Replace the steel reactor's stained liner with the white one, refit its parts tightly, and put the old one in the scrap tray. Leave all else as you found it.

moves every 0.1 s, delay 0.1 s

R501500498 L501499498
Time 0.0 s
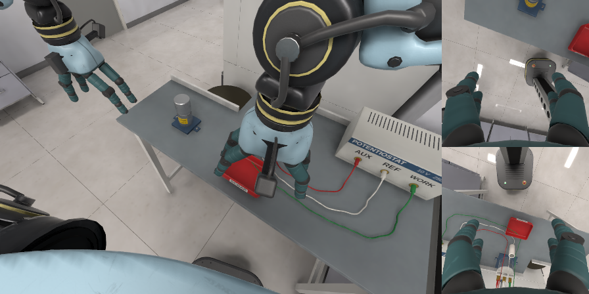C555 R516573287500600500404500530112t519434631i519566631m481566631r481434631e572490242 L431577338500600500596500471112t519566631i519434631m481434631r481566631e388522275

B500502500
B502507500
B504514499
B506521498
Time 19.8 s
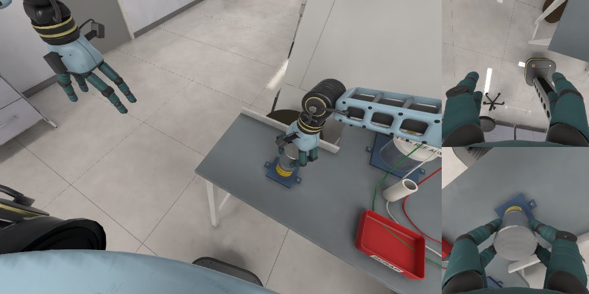C555 R554627330500600501453499588038t520474629i519528630m481527630r481473631e600548272 L431577337500600500596500471112t519566631i519434631m481434631r481566631e387522274

hold
Rt499530488i501453472m501453473r501547472
R500498499t499511498i501481495m501482495r501519495
Rt500499500i500501500m500501500r500499500
R500497499500504500500t500497500i500503500m500503500r500497500
R500498499500523500500t500496500i500505500m500505500r500496500
R500498498500545500500t499494500i500507500m500507500r500494500
R501499498500563500500t499493501r500494500
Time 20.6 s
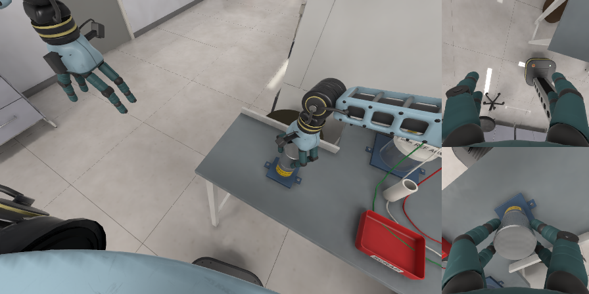C555 R554626330500600500457500590046t520469630i519531631m481531631r481468631e600547272 L431577337500600500596500471112t519566631i519434631m481434631r481566631e387522274

R501499498500573500500t499496501i500503500m500503500
R501500499500576500500r500498500
R501500499500577500500r500501500
R501500499500577500500r500501500e497496502
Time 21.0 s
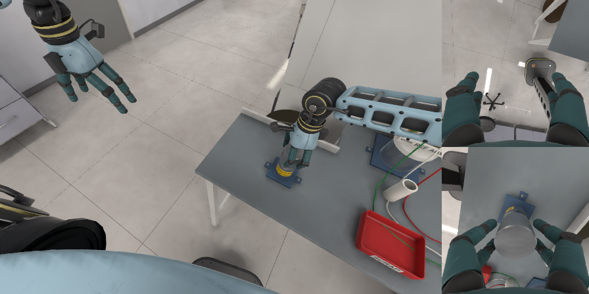C555 R554626330500600500536500593056t519464631i519536631m481536631r481463631e599547272 L431577337500600500596500471112t519566631i519434631m481434631r481566631e387522274

R501499498500577500500
R500499498500577500500
R500499498500577500500
R501500499500577500500e497496502
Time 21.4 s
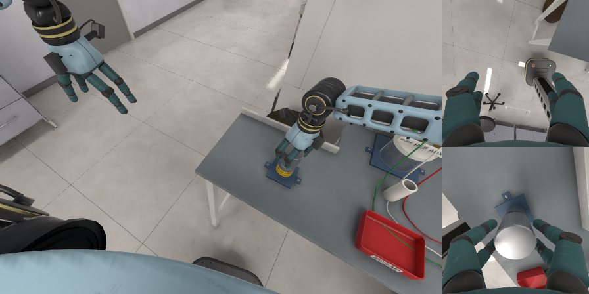C555 R554626330500600500589500546056t519464631i519536631m481536631r481464631e599546272 L431577337500600500596500471112t519566631i519434631m481434631r481566631e387522274

R501500499501578500500
R501500499501578500500
R500499498500577500500
R500499498500577500500e496494502
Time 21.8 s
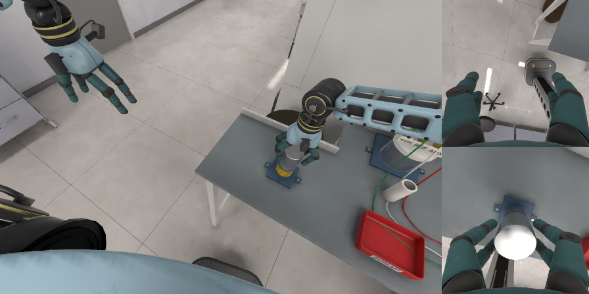C555 R554626330500600500594500466056t519464631i519536631m481536631r481464631e599545273 L431577337500600500596500471112t519566631i519434631m481434631r481566631e387523274

R501499498500577500500
R501499499500577500500
R501500499500578500500
R501500499500578500500e495492502
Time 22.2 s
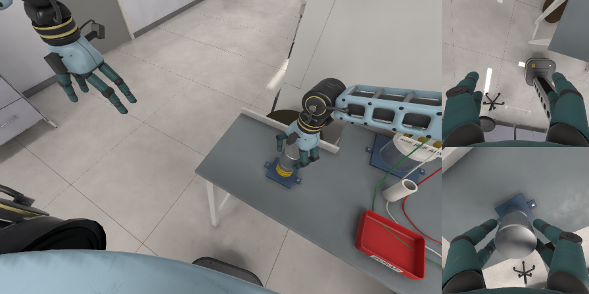C555 R554626330500600500529500404056t519464631i519536631m481536631r481464631e598543273 L431577337500600500596500471112t519566631i519434631m481434631r481566631e387523274

R501499499500577500500
R501499498500577500500
R500499498500577500500
R500500498500577500500
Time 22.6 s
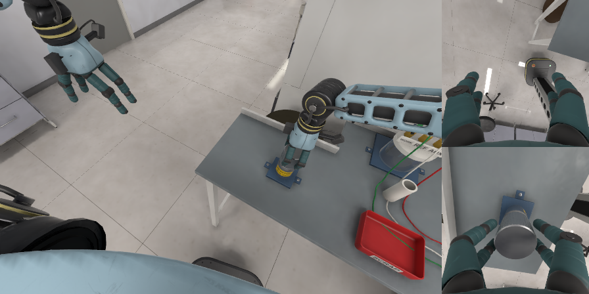C555 R555626330500600500458500409056t519464631i519536631m481536631r481464631e597541273 L431577337500600500596500471112t519566631i519434631m481434631r481566631e387523274

R500499499500577500500
R501500499500577500500
R501499499500578500500e492491503
R501499499500578500500
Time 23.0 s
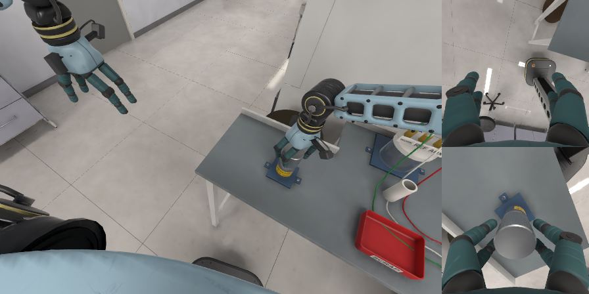C555 R554626330500600500405500469056t519464631i519536631m481536631r481464631e596539274 L431577337500600500596500471112t519566631i519434631m481434631r481566631e387523274

R501499499500574500500
R501499499500554500500
R500500498500532500500
hold
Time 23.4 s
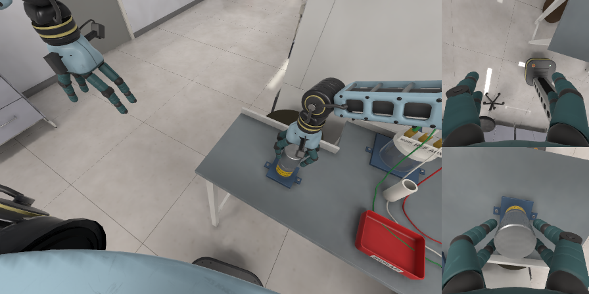C555 R555626330500600500411500545056t519464631i519536631m481536631r481464631e594535274 L431577337500600500596500471112t519566631i519434631m481434631r481566631e387522274

hold
hold
R501499499
Rt500506500i500494500m500494500r500506500
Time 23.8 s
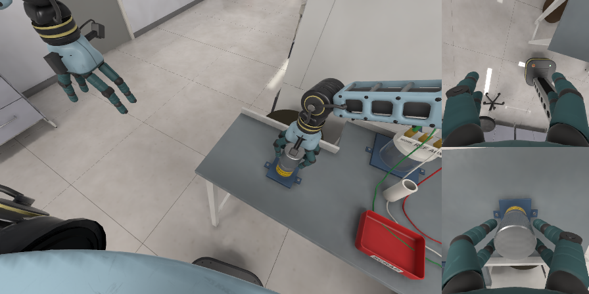C555 R554626330500600500417500556056t519464631i519536631m481536631r481464631e593535274 L431577337500600500596500471112t519566631i519434631m481434631r481566631e387522274

Rt500504500
Rt500519496i500472493m500472493r500528493
Rt500505500i500495500m500495500r500505500
Rt500506499i500490498m500490498r500511498
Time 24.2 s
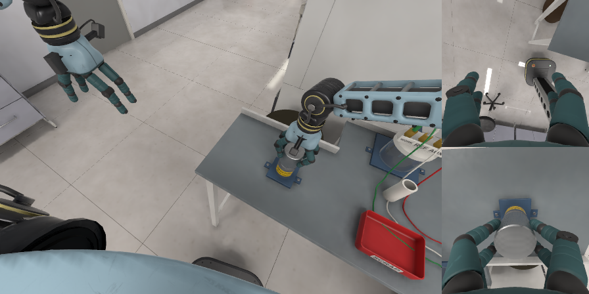C555 R555626330500600500417500556042t519471630i519529631m481529630r481471631e593535274 L431577337500600500596500471112t519566631i519434631m481434631r481566631e387522274

Rt499523493i500465486m500465486r500535486
Rt499538482i500447466m500447466r500553466
Rt499541478i500444458m500444458r500557458
R501499498500496500500r500556458
R500499499500477500500t499539479
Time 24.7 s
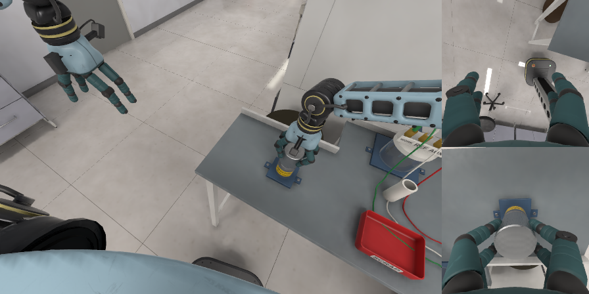C555 R555626330500600500417500556039t519473630i519528631m481528630r481472631e593535274 L431577337500600500596500471112t519566631i519434631m481434631r481566631e387522274

R500499499500454500500
R500499499500436500500
R500499498500427500500
R500499499500424500500
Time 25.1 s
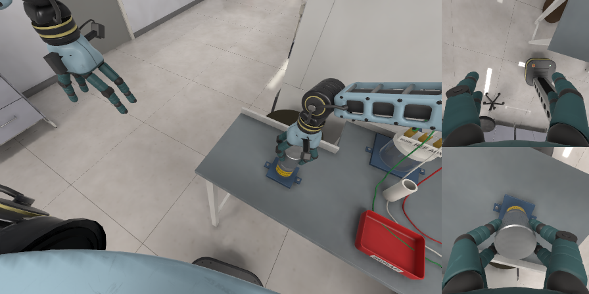C555 R554626330500600500401500513039t519473630i519528631m481528630r481472631e594536274 L431577337500600500596500471112t519566631i519434631m481434631r481566631e387522274

R500499499500423500500
R500499498500423500500e503507500
R500499499500423500500
R500499498500422500500
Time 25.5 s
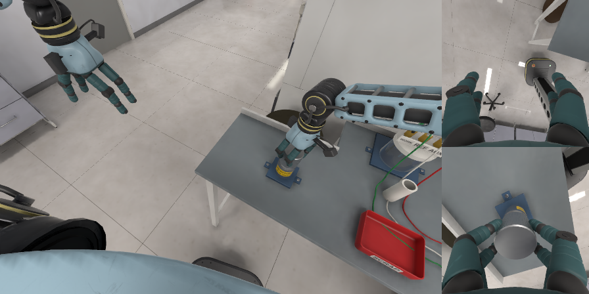C555 R554626330499600500423500436039t519473630i519528631m481528630r481472631e596540273 L431577337500600500596500471112t519566631i519434631m481434631r481566631e387523274

R500499498500422500500
R500499498500422500500
R500499499500423500500
R500499498501423500500
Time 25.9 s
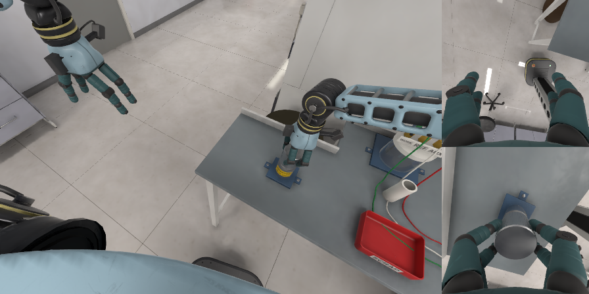C555 R554626330499600500506500400039t519473630i519528631m481528630r481472631e598543273 L431577337500600500596500471112t519566631i519434631m481434631r481566631e387523274

R500499499501423500500e501505500
R500499498501422500500
R500499499500422500500
R501499499500422500500
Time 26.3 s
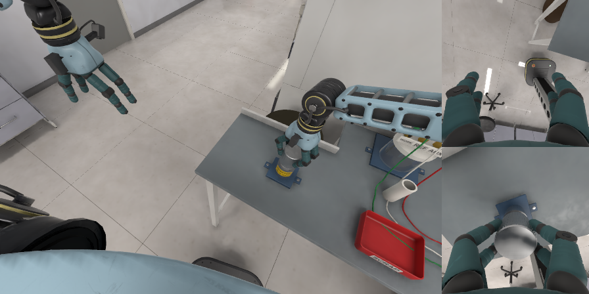C555 R554626330500600500570500429039t519473630i519528631m481528630r481473631e598544273 L431577337500600500596500471112t519566631i519434631m481434631r481566631e387523274

R501499499501423500500
R501499499501423500500
R501499499501423500500e501504500
R501499499500423500500
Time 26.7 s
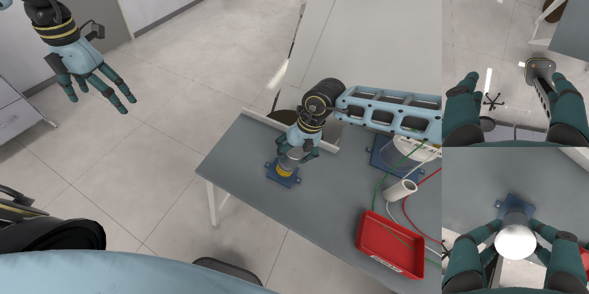C555 R555626330500600500600500504039t519473629i519528631m481528630r481473631e599546273 L431577337500600500596500471112t519566631i519434631m481434631r481566631e387523274

R501499499500423500500
R500499499500423501500
R500499499500422501500
R500499499500422501500e500502500
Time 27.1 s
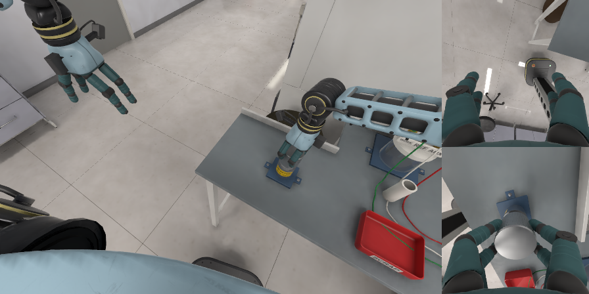C555 R554626330500600500557500582038t519473629i519528631m481528630r481472631e600548272 L431577337500600500596500471112t519566631i519434631m481434631r481566631e387523274

R500499499500422500500
R500499499500423500500
R500499499500426500500t499538481
R500499499500446501500
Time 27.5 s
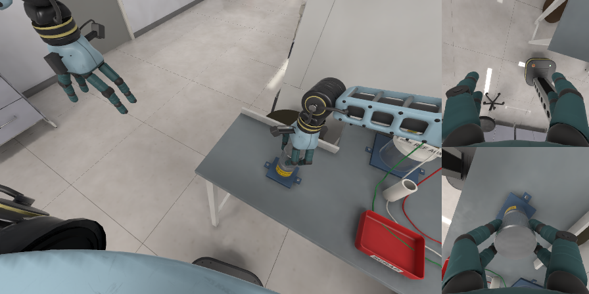C555 R554626330500600500487500599038t520473630i519528631m481528630r481472631e600548272 L431577337500600500596500471112t519566631i519434631m481434631r481566631e387523274

R500499499500468501500
hold
hold
hold
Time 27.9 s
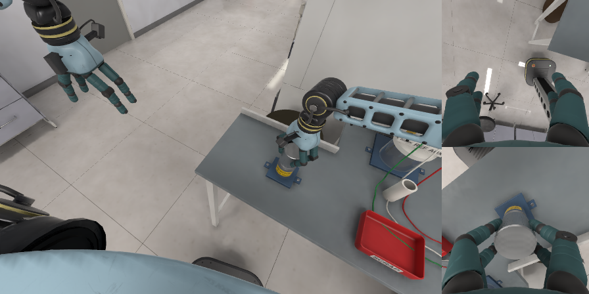C555 R554626330500600500452499588038t520473630i519528631m481528630r481472631e600549272 L431577337500600500596500471112t519566631i519434631m481434631r481566631e387523274

hold
R500499499500500500500t499530487i501453472m501453472r501547472
R500498499t499511498i500481495m500482495r500518495
Rt500499500i500501500m500501500r500499500
R500497499500504500500t500497500i500503500m500503500r500497500
R500498498500522500500t500496500i500505500m500505500r500496500
R500498498500543500500t499494500i500506500m500506500r500494500
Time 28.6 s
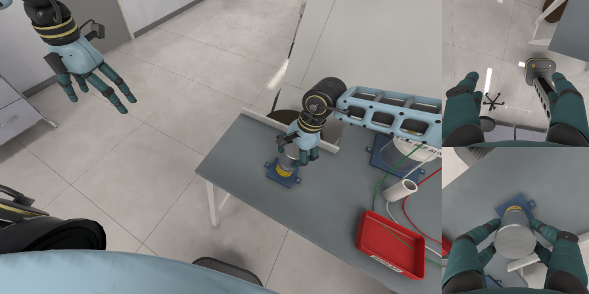C555 R554626330500600500453500588045t520469630i519531631m481531631r481469631e600548272 L431577337500600500596500471112t519566631i519434631m481434631r481566631e387522274

R501499498500560500500t499493501i500506500m500506500r500494500e498495501
R501499499500568500500t499496501i500503500m500503500r500496500
R501500499500571500500r500499500
R501499499500572500500
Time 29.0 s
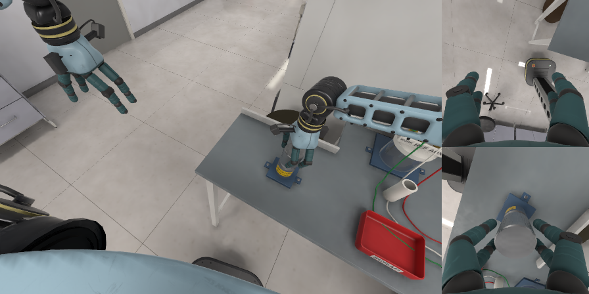C555 R554625330500600500512500599056t519463631i519536631m481536631r481463631e600547272 L431577337500600500596500471112t519566631i519434631m481434631r481566631e387522274

R501500498500573500500
R501499498500573500500
R501500498500573500500e498495501
R501499499501573500500
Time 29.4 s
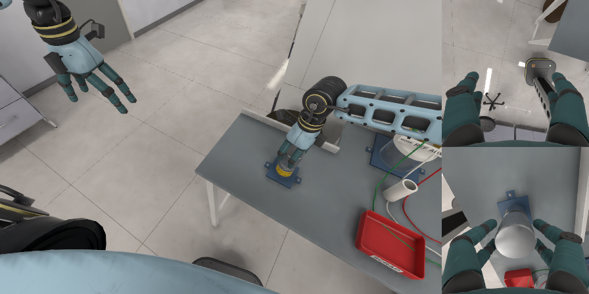C555 R554625330500600500578500563056t519463631i519536631m481536631r481464631e599546272 L431577337500600500596500471112t519566631i519434631m481434631r481566631e387522274

R501499499501573500500
R500499499501573500500
R500500498500573500500
R500500498500573500500e496494502
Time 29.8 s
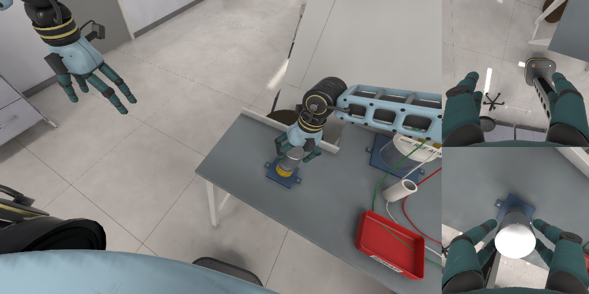C555 R555625330500600500599500489056t519463631i519536631m481536631r481464631e599545272 L431577337500600500596500471112t519566631i519434631m481434631r481566631e387523274

R500500499500573500500
R501499499500573500500
R501499499500573500500
R501499498500573500500
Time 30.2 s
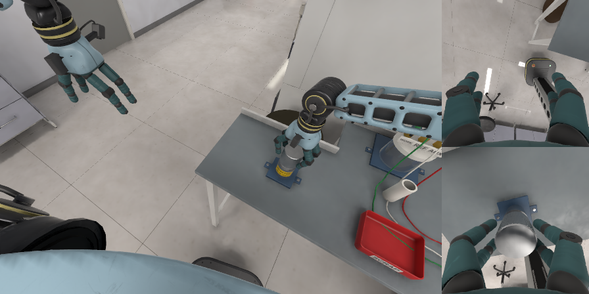C555 R554626330500600500563500422056t519463631i519536631m481536631r481464631e598543273 L431577337500600500596500471112t519566631i519434631m481434631r481566631e387523274

R501500498500573500500
R501500499500570500500e495493502
R501499499500551500500
R500499499500530500500
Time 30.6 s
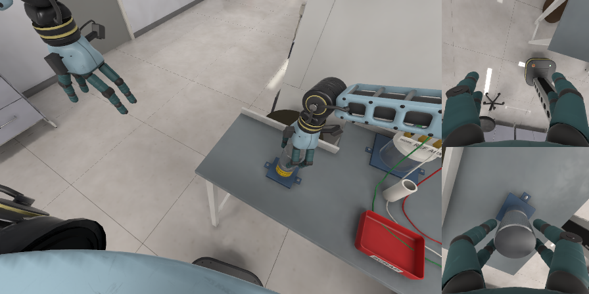C555 R554626330500600500492500400056t519463631i519536631m481536631r481464631e598542273 L431577337500600500596500471112t519566631i519434631m481434631r481566631e387523274

hold
hold
hold
hold
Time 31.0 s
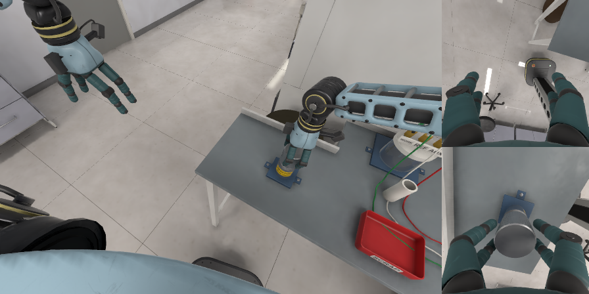C555 R554625330500600500474500403056t519463631i519536631m481536631r481464631e597540273 L431577337500600500596500471112t519566631i519434631m481434631r481566631e387523274

Rt500506500i500494500m500494500r500506500
Rt500504500
Rt500519496i500472493m500472493r500528493
Rt500505500i500495500m500495500r500505500
Rt500508499i500488498m500489498r500512498
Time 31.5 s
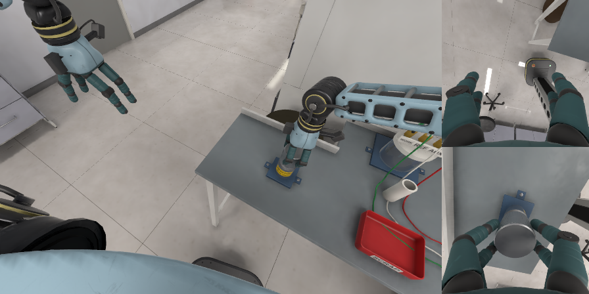C555 R554625330500600500474500403043t519470630i519529631m481529630r481471631e597540273 L431577337500600500596500471112t519566631i519434631m481434631r481566631e387522274

Rt499524492i500463485m500464485r500537485
Rt499539481i500446464m500447465r500554465
Rt499541478i500444458m500445459r500556458
R501499499500497500500m500445459
R501499498500481500500
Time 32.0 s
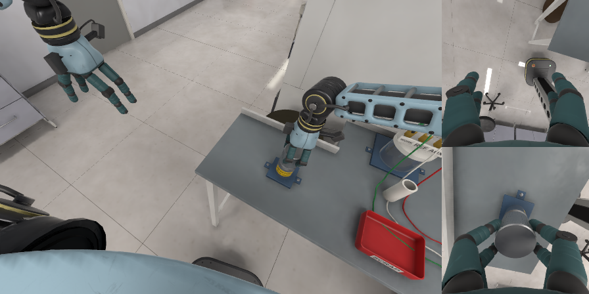C555 R554625330500600500474500403040t519472630i519528631m481527630r481473631e597541273 L431577337500600500596500471112t519566631i519434631m481434631r481566631e387522274

R501499498501463500500
R501499498501448500500
R501499498501441500500
R501499498501438500500
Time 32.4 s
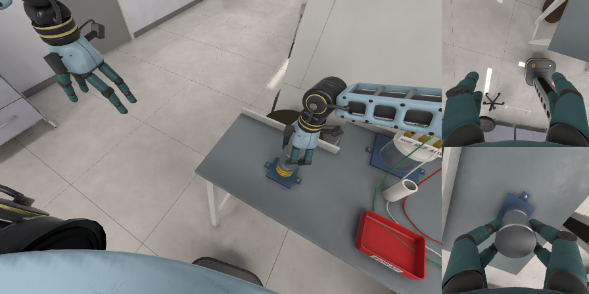C555 R554625330499600500503500400039t519473630i519528631m481527630r481473631e598542273 L431577337500600500596500471112t519566631i519434631m481434631r481566631e387523274

R501499499501437500500
R501499499501437500500
R501499499501437500500
R501499499500437500500e500502500
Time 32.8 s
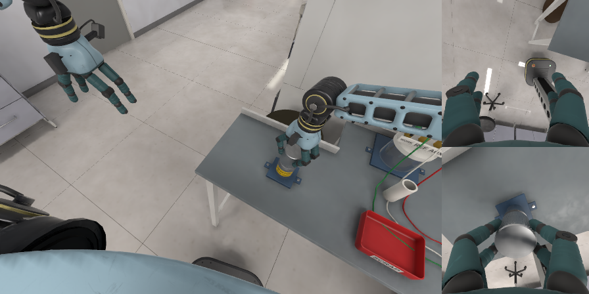C555 R554625330500600500571500429039t519473630i519528631m481527630r481473631e599544273 L431577337500600500596500471112t519566631i519434631m481434631r481566631e387523274

R501498499500440500500
R501497499501455500500
R501495499
R501491499
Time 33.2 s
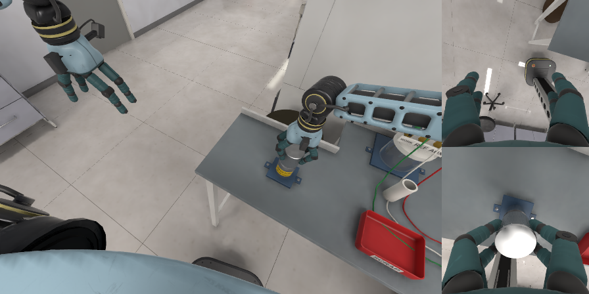C555 R554625330500600500597500477039t519473630i519528631m481527630r481473630e598544273 L431577337500600500596500471112t519566631i519434631m481434631r481566631e387522274

R500488499
hold
R500493498t499538480m500445458
R500495498
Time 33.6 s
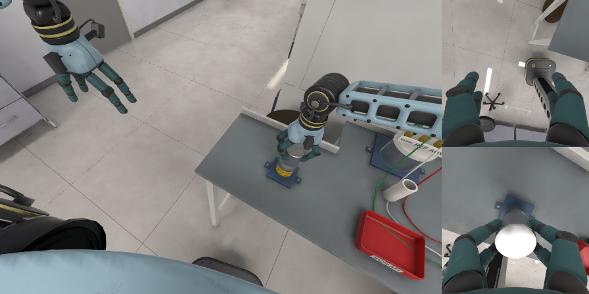C555 R554623330500600500599500486039t519473630i519528631m481527630r481473630e599543272 L431577337500600500596500471112t519566631i519434631m481434631r481566631e387522274

hold
hold
hold
R501489499500503500500
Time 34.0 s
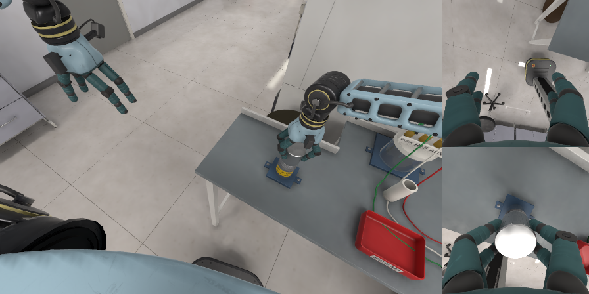C555 R554622330500600500599500486039t520473630i519528631m481527630r481473631e599543272 L431577337500600500596500471112t519566631i519434631m481434631r481566631e387522274

R501479499499507500500
R500465499499511500500
R499458498499515500500
R494460499500518500500
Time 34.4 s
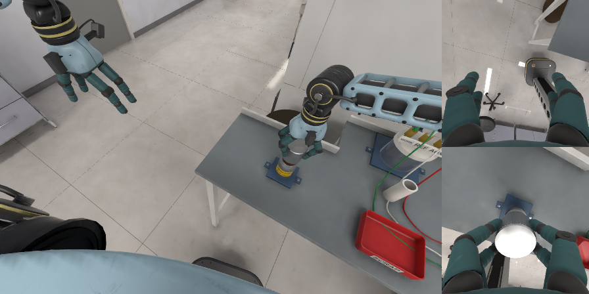C555 R554617330500600500598500481038t520473629i519528631m481527630r481473630e599541271 L431577337500600500596500471112t519566631i519434631m481434631r481566631e387522274

R488468500500520500500
R481486501500521500500
R475504502500522500500
R468523503500522500500
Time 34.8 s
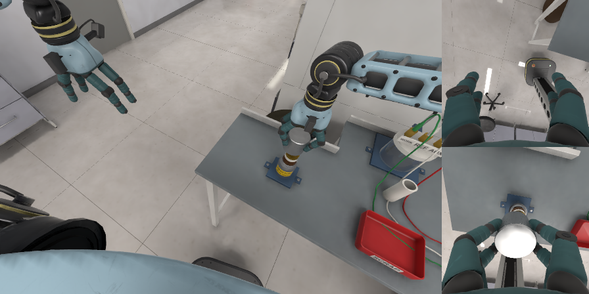C555 R550607330500600500591500459038t520473629i519528631m481527630r481473630e596536272 L431577337500600500596500471112t519566631i519434631m481434631r481566631e387522274

R463537503500523500500
R459545504500523500500
R456549503501524500500e463524523
R456550503501523500500e460524521
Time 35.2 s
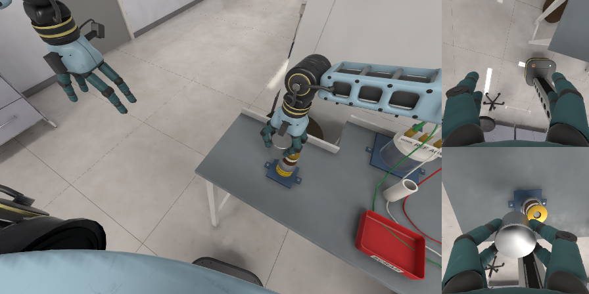C555 R541617332500600499580499440038t520473629i519528631m481527630r481473630e590540277 L431577337500600500596500471112t519566631i519434631m481434631r481566631e387522274

R457548503501522500500
R464543502501520500500
R472537501501518501500
R482535500501515501500
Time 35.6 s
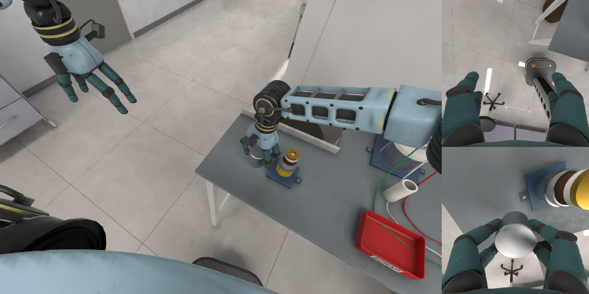C555 R527634333500600499561499421038t520473629i519528631m481527630r481473630e576550284 L431577337500600500596500471112t519566631i519434631m481434631r481566631e387522274

R490534499501513500500t498537482i501445458m501446459r501554459
R495529498501509500500
R498522498
R499512499
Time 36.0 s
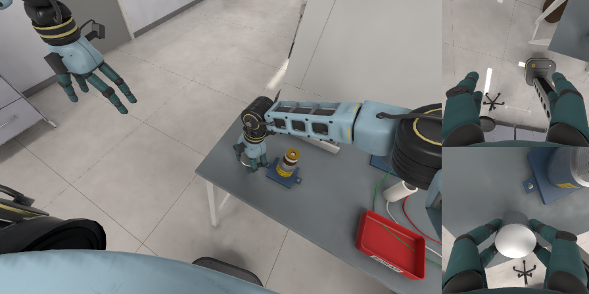C555 R523644334500600499551499414038t520473629i519528631m481527630r481473630e572555285 L431577337500600500596500471112t519566631i519434631m481434631r481566631e387522274

hold
hold
hold
hold
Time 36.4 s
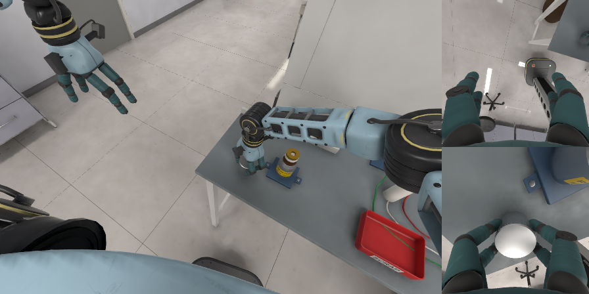C555 R523647334500600500549500413038t520473629i519528631m481527630r481473630e571557285 L431577337500600500596500471112t519566631i519434631m481434631r481566631e387522274

R501500498t499520493i501465485m501466485r501534485
R501499498t500501500i500501500m500501500r500501500
Rt500498500i500502500m500502500r500498500
R501496498500501500500t500496500i500504500m500504500r500496500
R501488498500504500500t499494500i500505500m500507500r500493500
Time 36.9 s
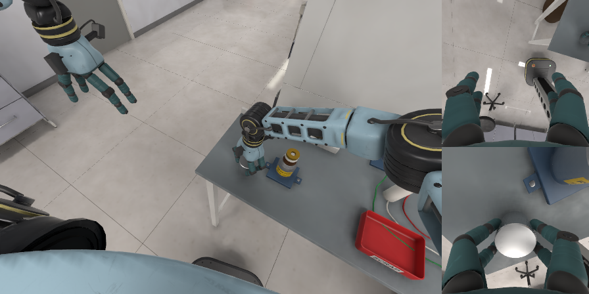C555 R523647334500600500549500413044t521471630i519531631m481530631r481470631e571557285 L431577337500600500596500471112t519566631i519434631m481434631r481566631e387522274

R501476499500507500500t499493501i500506500m500507500r500493500
R502463499500511500500t498495501i500504500r500495500
R504454498500515500500t499498501m500502500r500498500
R511449498500517500500
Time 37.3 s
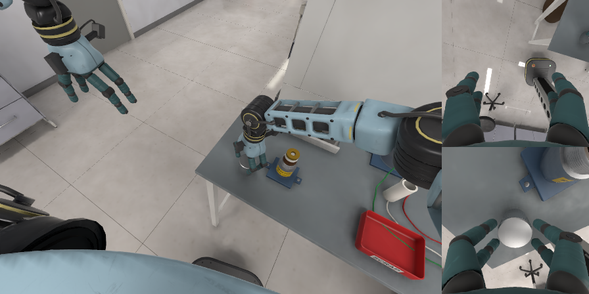C555 R523640334500600500542500409056t519464630i519536631m481536631r481464631e573554285 L431577337500600500596500471112t519566631i519434631m481434631r481566631e387522274

R520448496500519500500
R534449495500521500500
R545450493500523500500
R554452492499524500500e539468477
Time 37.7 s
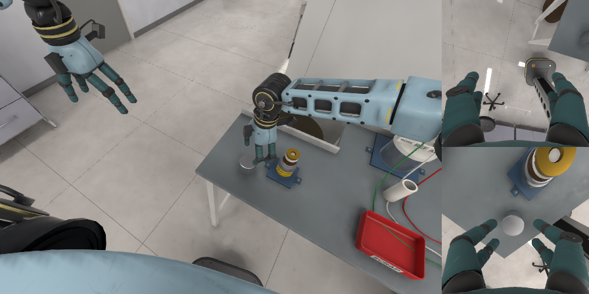C555 R529624333500600500523500403056t519464631i519536631m481536631r481464631e580544282 L431577337500600500596500471112t519566631i519434631m481434631r481566631e387522274

R556454491499525500500
R552462492499525500500
R545473492499525500500
R537494494499524500500
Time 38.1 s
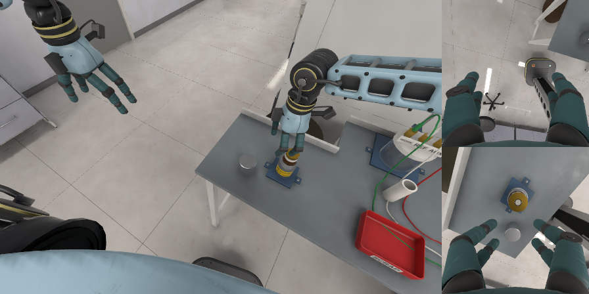C555 R545610331499600500496500400056t519464631i519536631m481536631r481464631e592534275 L431577337500600500596500471112t519566631i519434631m481434631r481566631e387523274

R529513495499522499500
R519527496499518499500
R511530497500514499500
R505522498500509500500
